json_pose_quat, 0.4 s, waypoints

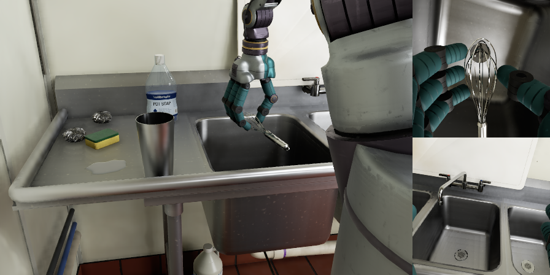R 674 -52 1250, 64 76 -14, 77 -62 13, 202, tips 0 -119 232, 37 116 235, 0 116 235, -37 116 235. L 558 641 950, 6 5 -100, 85 -52 2, 48, tips 0 39 232, 37 -32 234, 0 -37 235, -37 -31 234. Camera -501 82 1385, 75 53 -40, 58 -82 0
{"right": {"position": [0.674, -0.052, 1.250], "rotation": [0.238, -0.663, -0.362, -0.611], "gripper": 0.202, "thumb": [0.000, -0.119, 0.232], "index": [0.037, 0.116, 0.235], "middle": [0.000, 0.116, 0.235], "ring": [-0.037, 0.116, 0.235]}, "left": {"position": [0.558, 0.641, 0.950], "rotation": [0.007, -0.871, -0.489, -0.037], "gripper": 0.048, "thumb": [0.000, 0.039, 0.232], "index": [0.037, -0.032, 0.234], "middle": [0.000, -0.037, 0.235], "ring": [-0.037, -0.031, 0.234]}}

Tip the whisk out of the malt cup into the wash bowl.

{"right": {"position": [0.674, -0.053, 1.250], "rotation": [0.240, -0.661, -0.363, -0.611]}, "left": {"position": [0.576, 0.639, 0.853], "rotation": [0.022, -0.839, -0.543, -0.021], "gripper": 0.033, "thumb": [0.000, 0.023, 0.227], "index": [0.037, -0.026, 0.233], "middle": [0.000, -0.024, 0.232], "ring": [-0.037, -0.026, 0.233]}}
